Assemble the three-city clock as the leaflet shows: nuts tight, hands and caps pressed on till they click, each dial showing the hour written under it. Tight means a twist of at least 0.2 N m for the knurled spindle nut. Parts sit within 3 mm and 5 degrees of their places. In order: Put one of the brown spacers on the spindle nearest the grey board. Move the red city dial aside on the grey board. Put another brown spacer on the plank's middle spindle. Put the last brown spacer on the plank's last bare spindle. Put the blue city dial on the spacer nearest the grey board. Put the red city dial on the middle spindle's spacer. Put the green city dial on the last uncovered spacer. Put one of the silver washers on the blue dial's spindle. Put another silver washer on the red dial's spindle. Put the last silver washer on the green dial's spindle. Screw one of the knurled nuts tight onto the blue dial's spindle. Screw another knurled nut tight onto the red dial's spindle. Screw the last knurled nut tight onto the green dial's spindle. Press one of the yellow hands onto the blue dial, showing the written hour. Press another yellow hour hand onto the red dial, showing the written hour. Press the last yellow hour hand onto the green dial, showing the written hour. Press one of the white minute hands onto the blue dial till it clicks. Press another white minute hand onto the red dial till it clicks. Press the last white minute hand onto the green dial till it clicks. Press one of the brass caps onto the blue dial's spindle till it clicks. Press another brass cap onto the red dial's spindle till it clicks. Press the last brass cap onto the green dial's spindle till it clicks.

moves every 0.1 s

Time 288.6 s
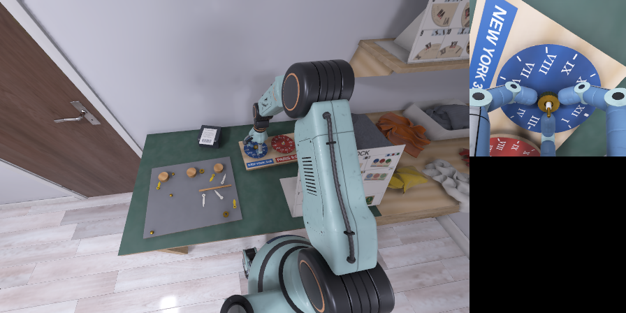C556 R529672380500600500471500596029t500477633i520511633m480512633e539546320 E493556

R500500500500442500500
R500500500500441500500
R500500500500440500500
R500500500500442500500
R500501500500442500500
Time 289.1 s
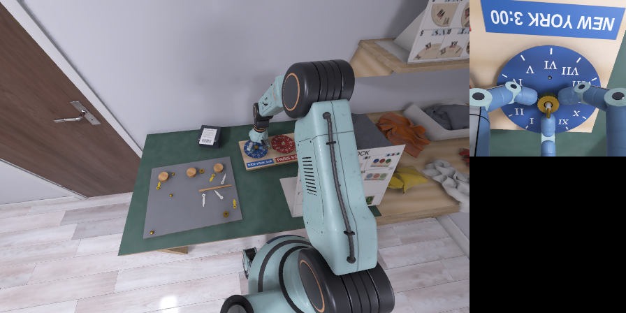C556 R529671380500600500401500516029t500477633i520511633m480512633e539546320 E493556

R500501500500441500500
R500500500501442500500
R500499500501442500500
R500500500500442500500
R500500500500441500500
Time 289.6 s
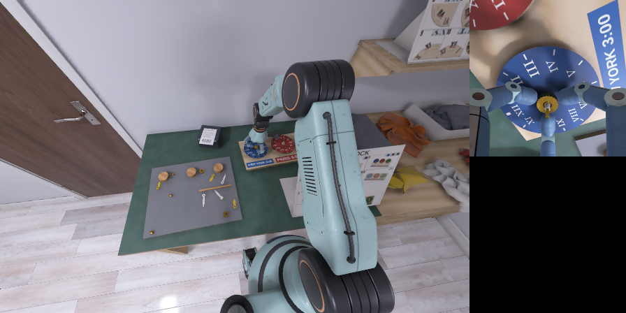C556 R529672380500600500442500419029t500477633i520511633m480512633e539546320 E493556

R500500500500445500500
R500500500500466500500
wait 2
R500500500500500500500
hold
Rt500505500i495497500m504497500
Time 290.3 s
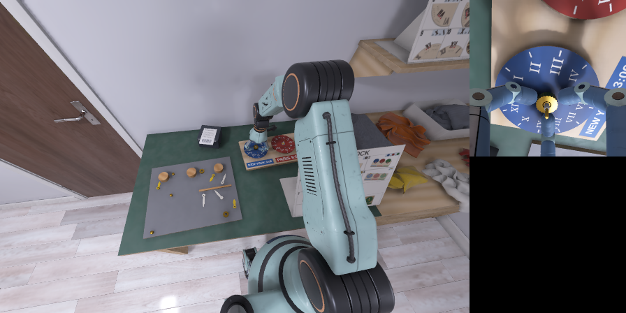C556 R529672380500600500491500400029t500477633i520511633m480512633e539546320 E493556

R500500500500501500500
Rt500505500i495497500m504497500
R500500500500502500500t500499500i495497500m501500500
R500500500500507500500t500501498i497498498m503498498
R500500500500527500500t500504497i494497495m506496496
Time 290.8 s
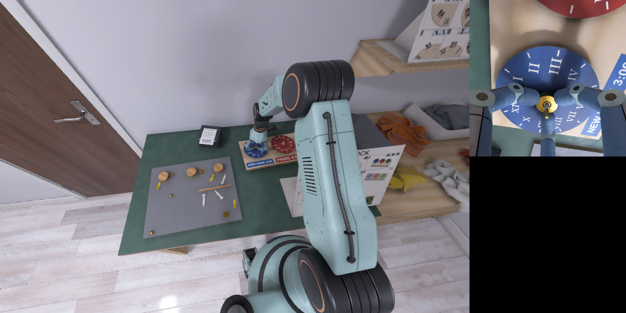C556 R529672380500600500486500401022t500480633i515508634m483510633e539546320 E493556

R500501500500547500500
R499501500500556500500
R500500500500559500500t500504498i494498496m506495496
R500500500500559500500i493497496
R500500501499559500500m507494495
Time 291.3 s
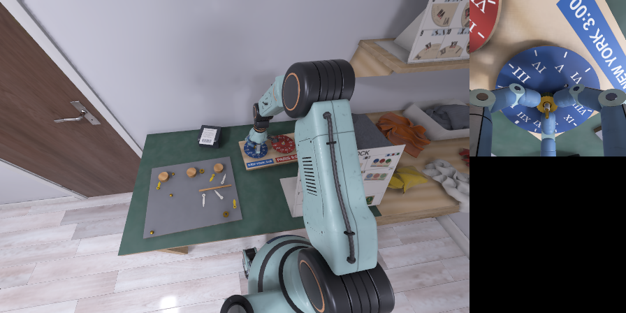C556 R529672380500600501408500460020t500482632i515508632m484510632e539546320 E493556

R500500501499558500500i493497495
R501501501500559500500
R501501500500559500500
R501500500500559500500
R501500500500558500500
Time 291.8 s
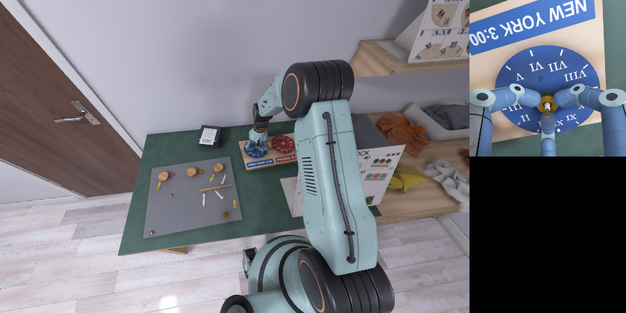C556 R528672380500600501424500565020t500482632i515508632m484510632e539546320 E493556

R501500500500558500500
R501500500499559500500
R501500500499558500500
R501500500500558500500
R501500499500558500500
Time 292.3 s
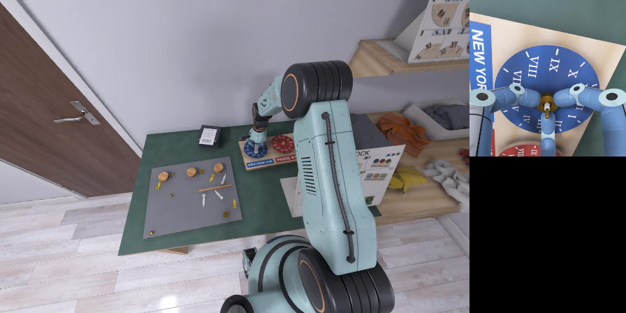C556 R528672380501600500524500597020t500482632i515508632m484509632e538546320 E493556

R501500499500559500500
R501501499500559500500
R501501499500559500500
R501500499500559500500
R501500499500559500500
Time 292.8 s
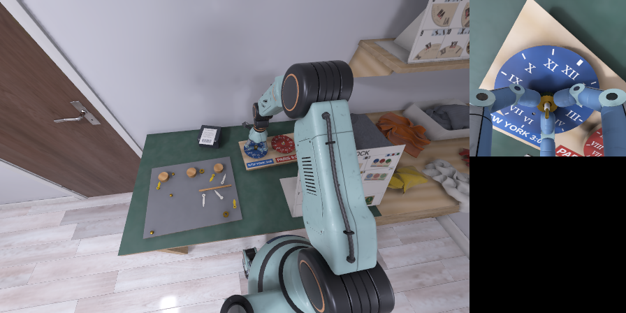C556 R529672380500600500598500521020t500482632i515508632m484509632e539546320 E493556

R500501499500559500500
R500501499500558500500
R500500499500558500500
R500500500499558499500
R500501500499554499500
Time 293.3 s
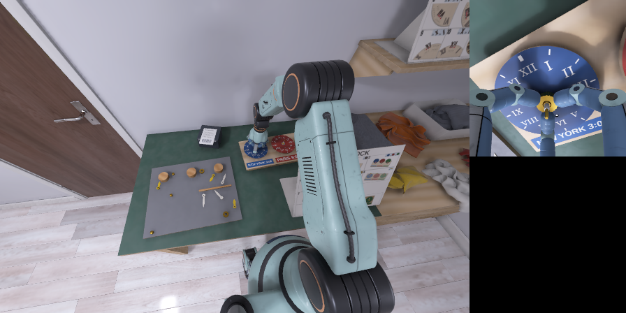C556 R529672380500600500562500422020t500481632i515508632m484509632e539546320 E493556

R500501500500534500500
hold
R500500500500502500500
hold
hold
Rt500503498i495498497m505496496
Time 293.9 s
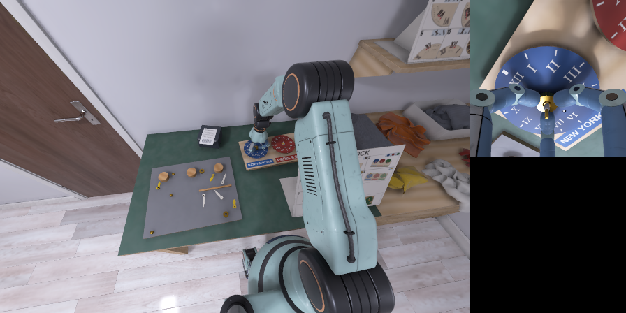C556 R529672380499600500536500407020t500481632i515508632m484509632e539546320 E493556

R499500500500499500500t500501499i498499499m502499499
Rt500499500i501501500m499501500
R500501500500495500500t500497500i503502500m497502500
R500501500500475500500t500496500i503502500m496502500
R500500500500454500500
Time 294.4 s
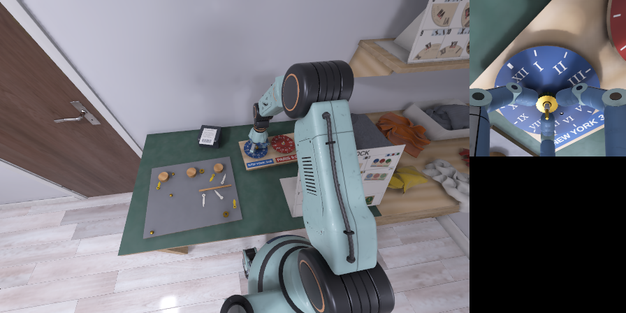C556 R529672380500600500559500419027t500478632i518510632m481511632e539546320 E493556

R500500500500444500500i502501500
R500500500500442500500i502501500
R500500500500442500500
R500500500501442500500
R500500500500442501500
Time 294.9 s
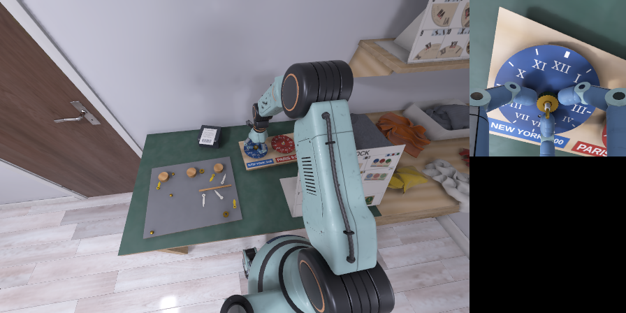C556 R529672380500600500599500515030t500477632i520511632m480511632e538546320 E493556

R500500500500442500500
R500500500500442500500
R500500500500442500500
R500500500500442500500
R500500500500443500500t500500501
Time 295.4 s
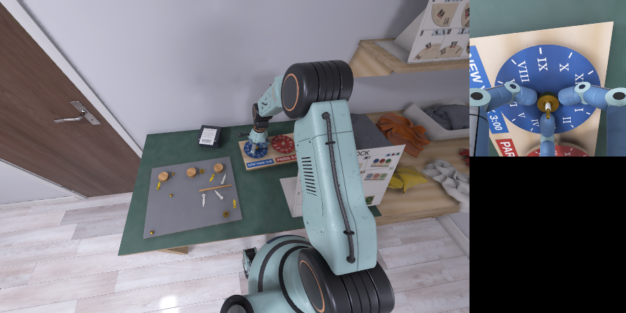C556 R529672380501600500532500595030t500477632i520511632m480511632e538546320 E493556

R500500500500442500500
R500500500500442500500
R500500500500443500500
R500500500500443500500
R500500500500443500500
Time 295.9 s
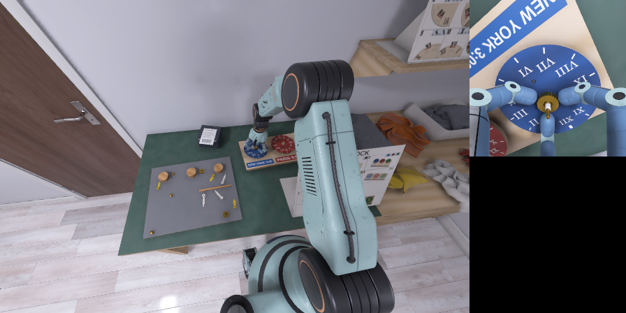C556 R529672380500600501430500572030t500477633i520511632m480511632e538546320 E493556

R500500500500443500500
R500500500500442500500
R500500500500443500500
R500500500500442500500
R500500500500442500500
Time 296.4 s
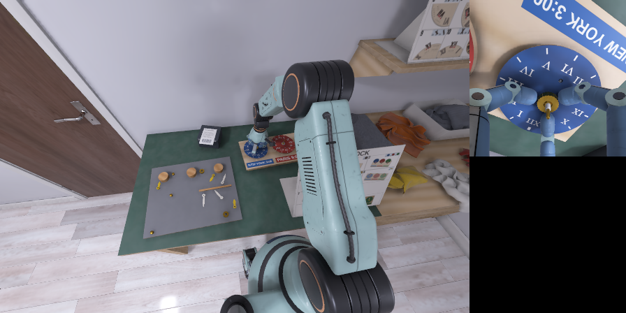C556 R529672380500600500404500471030t500477633i520511632m480511632e539546320 E493556

R500500500500442500500
R500500500500446500500
R500500500500467500500
hold
hold
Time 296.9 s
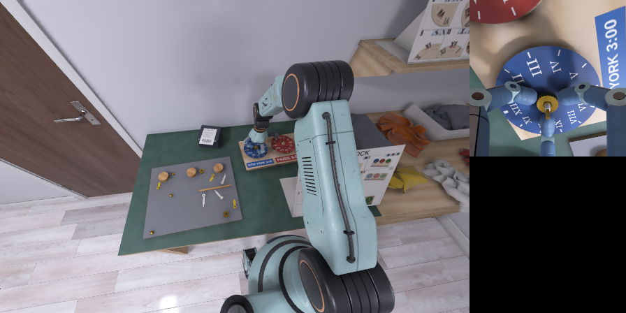C556 R529672380500600500440499420030t500477633i520511632m480511632e539546320 E493556

R500500500501500500500
hold
R500500500500500500500
Rt500505500i496498500m504498500
hold
R500500500500501500500t500505499i496498500m504498500
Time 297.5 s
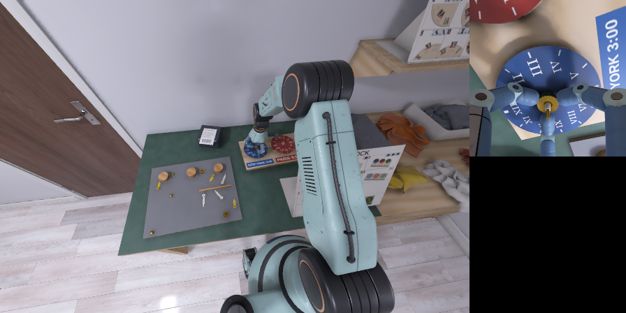C556 R529672380500600500440500420024t500481633i517510632m482510632e539546320 E493556

R500500500500502500500t500504500i496498500m504498500
R500500500500507500500t500499500i499500500m501500500
R500500500500524500500t500506495i490495493m510494493
R500501500500541500500t500513490i482490485m518489485
R500501500500549500500t500517487i477487479m523486479
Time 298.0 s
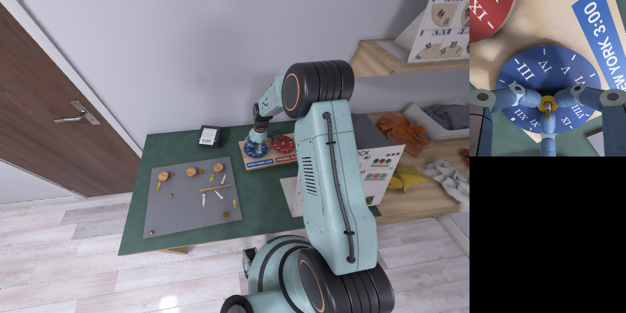C556 R529672380500600501416500446020t500482632i516509632m484509632e539546320 E493556

R500500500500551500500
R500500500499551500500
R500500500499551500500
R500500501500551500500m524487479
R500500501500551500500
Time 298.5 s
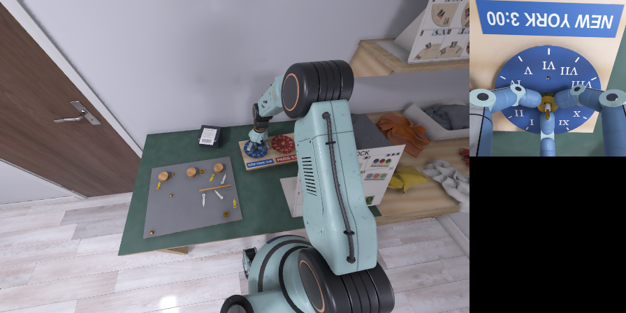C556 R529672380500600500408500538019t500483632i515509632m484509632e538546320 E493556

R500500501500551500500
R501500501500551500500
R501500500500551500500
R501500500500551500500
R501500500500551500500
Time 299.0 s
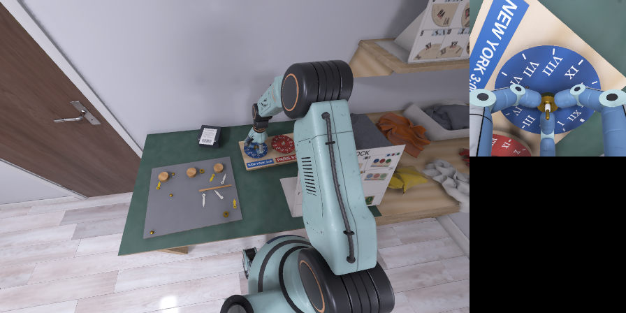C556 R528672380501600500479500598019t500483632i515509632m484509632e538546320 E493556

R501500500500549500500
R501500500500537501500
R501500500500524501500
R501500500500517500500
R501500500500516500500
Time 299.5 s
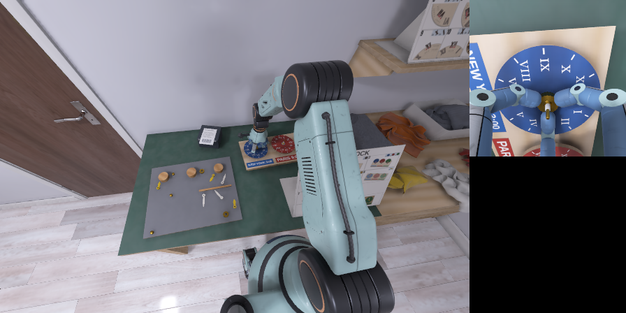C556 R528672380500600500540500592020t500483632i516509632m485509632e538546320 E493556

R501500500500517500500
R501500500500517500500
R501500500500517500500
R500501500500517500500
R500501500500517499500
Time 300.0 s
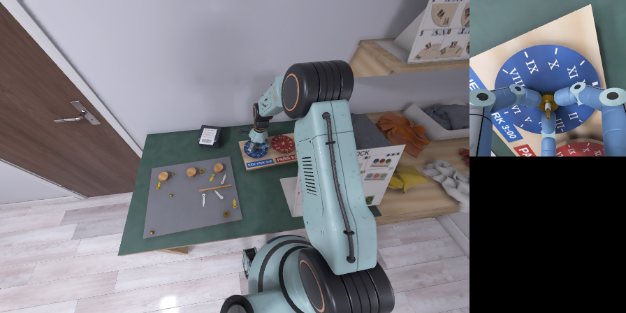C556 R529672380500600500567500574020t500482632i517508632m486510632e539546321 E493556

R500500500500516499500
R500501500500512500500t500517488i474488478m521484479
R500501501500508500500
R500501501499506500500
R500501501499506500500
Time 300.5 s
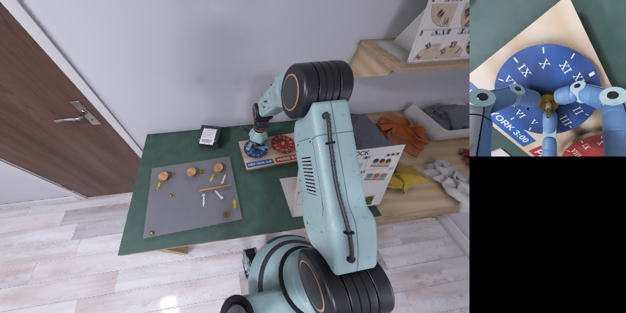C556 R529672380500600500580500560020t500482632i518506632m487511632e539546321 E493556

R500501501500506500500
R500501501500506500500i473491478m519483479
R500501501500506500500
R500501501500506499500m518481478
R500501500500506499500
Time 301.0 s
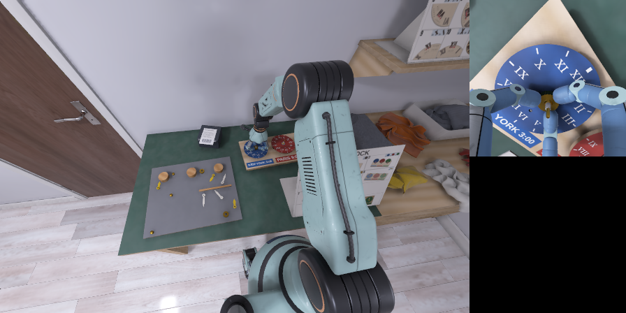C556 R529672380500600500586500551020t500482632i518505632m487512632e539546321 E493556

R500501500500506500500i472493477
R500501500500507500500
R500501501500507500500
R500501501500511500500i471495477m517479478
R500501500500514500500
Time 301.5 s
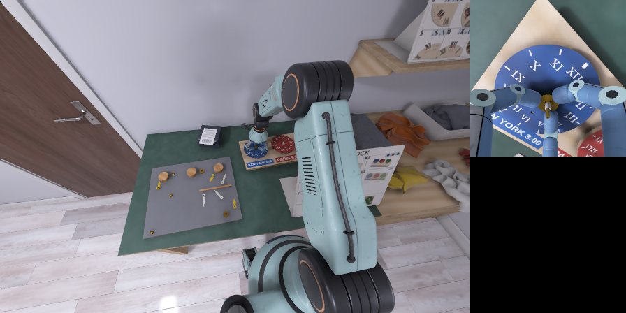C556 R529672380500600500592500539020t500482632i518504632m487512632e539546321 E493556

R500501500500512500500
R500501500500509500500
R500501500500507500500i471496477m516478478
R500501500500506500500
R500500500500499500500
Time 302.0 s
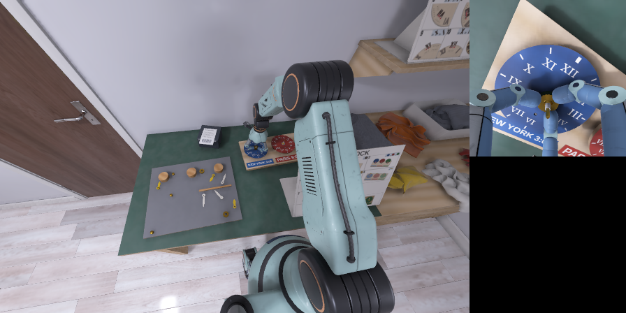C556 R529672380500600500597500524020t500482632i518504632m487512632e539546320 E493556

Ri470497477m516477478
hold
hold
Ri471497477m516476477
R500500500500499500500t500511493i479497486m513483486
R500500500500496500500t500503499i494499498m503496498
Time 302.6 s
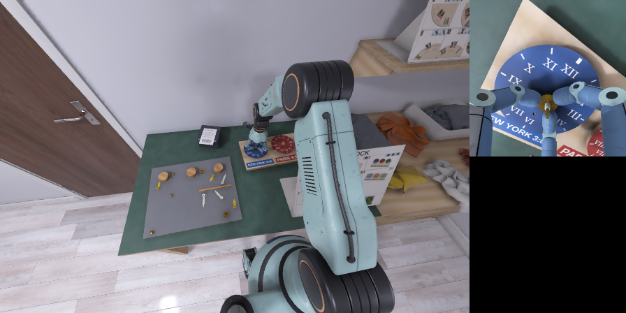C556 R529672380500600500596500528019t500482632i517506632m486511632e539546320 E493556

R500500500500493500500t500499500i502500500m499501500
R500501499500492500500t500496500i504501500m497503500
R500500500500492500500t500495500i505502500m496503500
R500495500i504501500m497503500
R499489500500497500500i502501500m497501500
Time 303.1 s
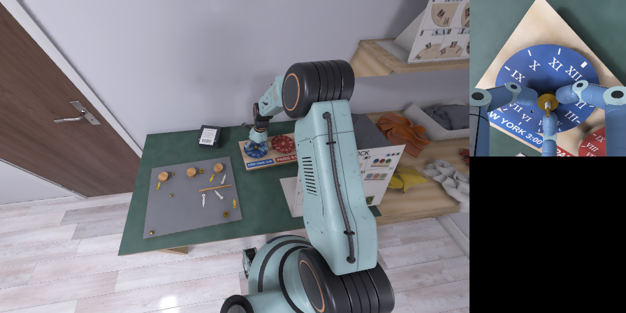C556 R529671380500600500592500540029t500477633i521508632m483513632e539546320 E493556

R497481499500492500500i500502500m498500500
R491478497500484500500i499503500m498499500
R477483492500475500500m498499500
R464490489500468500500m499499500
R458497487500462500500
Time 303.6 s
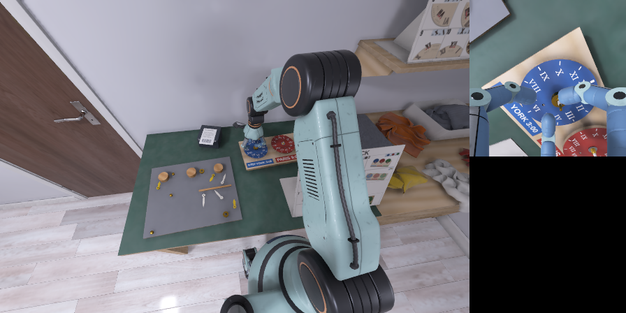C556 R519662377500600500571500570031t500477633i520511632m480513632e534540315 E493556

R456502486500458500500
R456504486500455500500
R456504486500452500500i500501500
R456504486500450501500
R457505486499449501500
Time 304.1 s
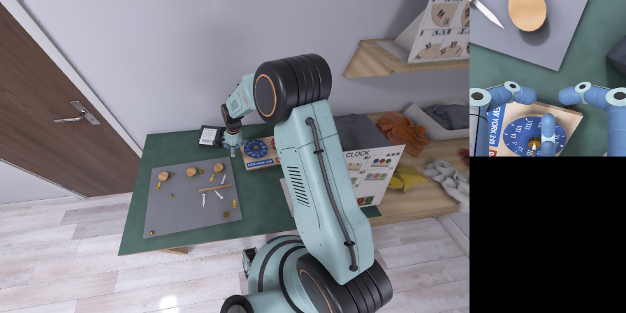C556 R495664369500600500491500600031t500477633i520512632m480512632e522541312 E493556

R456505486500447500500
R455505485500447500500
R456504486500449501500
R457505486500450501500
R457504487500452501500
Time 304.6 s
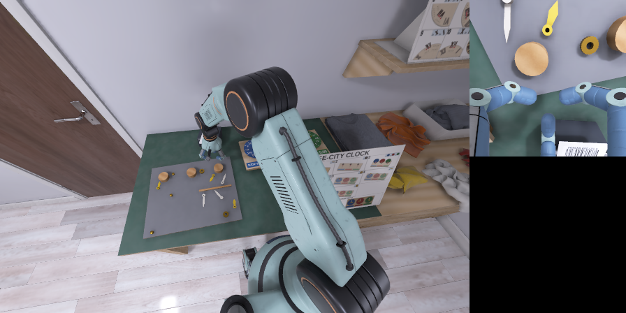C556 R471666362500600500412500548031t500477633i520512632m480512632e509546309 E493556

R460505487500455500500
R467507489500459500500
R476509492500462501500
R488510496500467501500
R497509499500475501500
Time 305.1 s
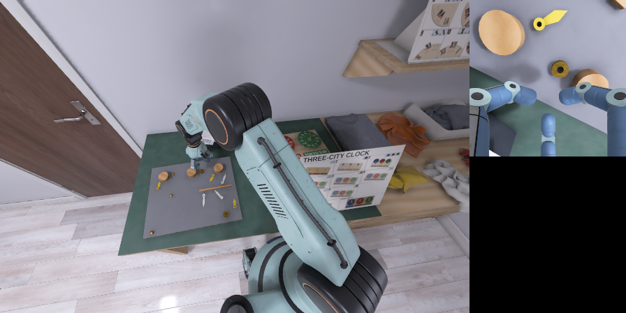C556 R455671357500600500403500474031t500477633i520512632m480512632e500552307 E493556

R500504500500487500500
hold
R500500500
hold
B498500500
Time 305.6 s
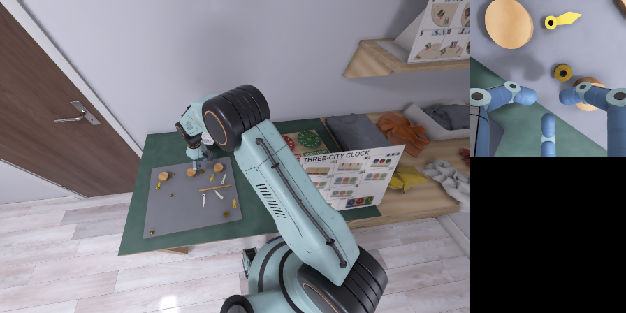C556 R455672357500600500407500463031t500477633i520512632m480512632e500553307 E493556

B489499500
B479499500
B475499500
B483499500
hold
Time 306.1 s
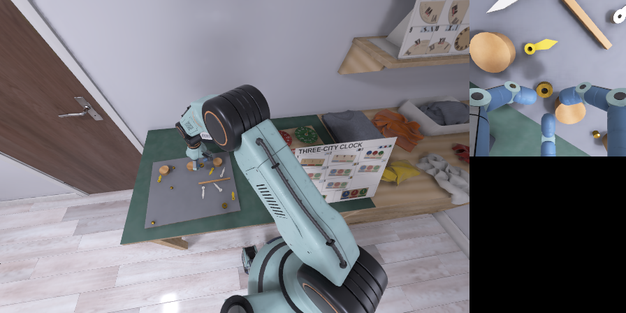C555 R455671357500600500407500463031t500477633i520512632m480512632e500553310 E493556

hold
hold
hold
hold
hold
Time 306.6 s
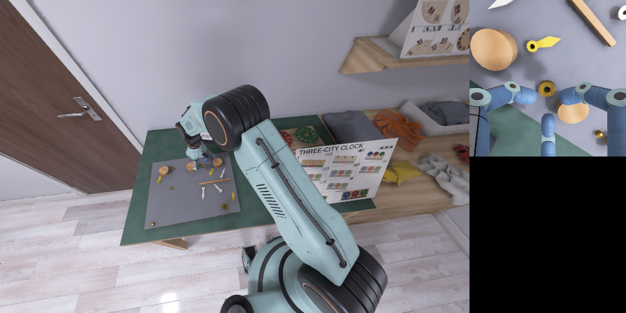C556 R455672357500600500407500463031t500477633i520512632m480512632e500553308 E493556

hold
hold
hold
R500504500t500501500i499499500m501499500
R499509501t500502499i498499499m502498499
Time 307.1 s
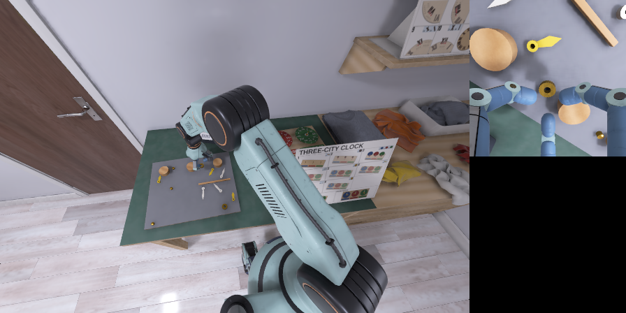C556 R455673357500600500407500463030t500477633i520511632m480512632e500553308 E493556

R499515501t500501500i500500501m500499500
R499519501
R500516500i500500501
R500511500
R500505500
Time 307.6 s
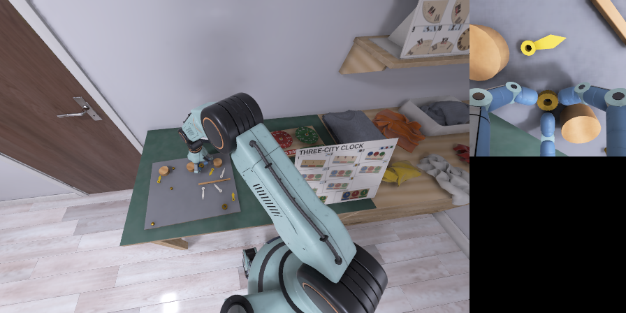C556 R455681357500600500407500463029t500478633i520511633m480511632e498558310 E493556

R500502500500499500500
hold
hold
Rt500505500i495497500m504498500
hold
Rt500504500i495497500m504498500
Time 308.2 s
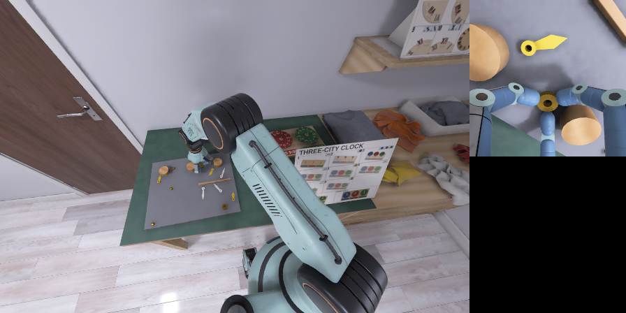C556 R455681357500600500407500463022t500481633i516509633m483510632e498559310 E493556

Rt500499500i499500499m504498500
Rt500499500i499499499m501500500
Rt500502498i496497497m503498498
Rt500502499i496498498m502499498
hold
hold
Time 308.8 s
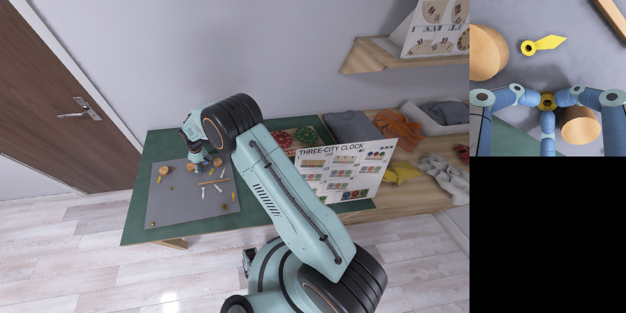C556 R455681357500600500407500463020t500482632i515509632m485509632e498559310 E493556

R500495500
R501488500
R506479502500498500500
R514472505500496500500
R529475510500495500500
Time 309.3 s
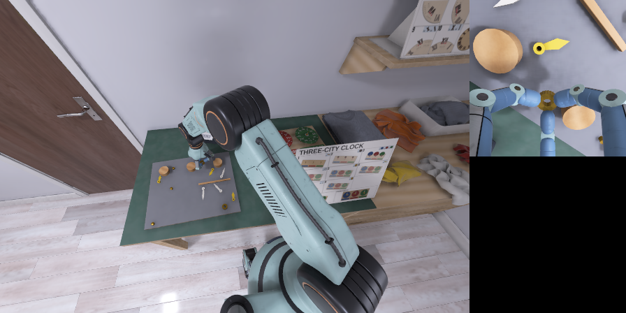C556 R458672358500600500408500460019t500482632i515508632m485509632e501552308 E493556

R543483515500494500500
R549489518500493500500
R550492518500492500500
R550493518500491500500
R551493518500491499500
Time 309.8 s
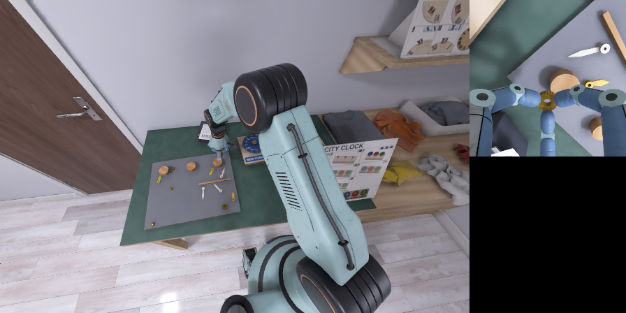C556 R484666367499600500415499447019t500482632i515508632m485509632e516544311 E493556

R551493518500490499500
R550494518500490500500
R550493518500490500500
R551493518500489499500
R550494518500489499500
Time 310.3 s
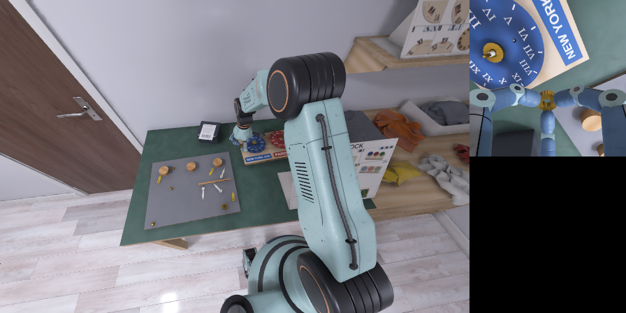C556 R512662377499600500427499432019t500482632i515508632m485509632e531541315 E493556

R549494518500489500500t500502499i497498498
R550493518500490500500m502499499
R550493518501490499500
R550493518501490499500t500501499m501500500
R550494518500490499500
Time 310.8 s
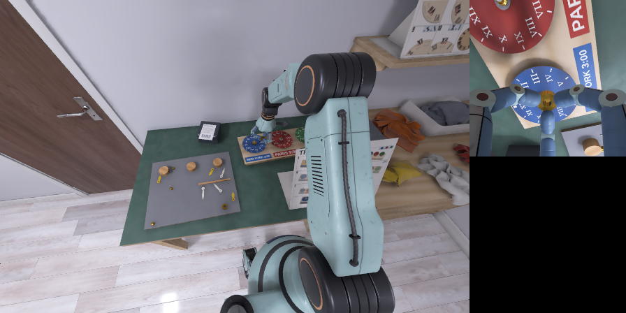C556 R539658387499600500442500419019t500482632i515508632m485509632e545542318 E493556

R551494518500491500500
R549494518500492500500t500502499m502499499
R545496516500492499500
R536499513501492499500
R521505508501493500500i498499499
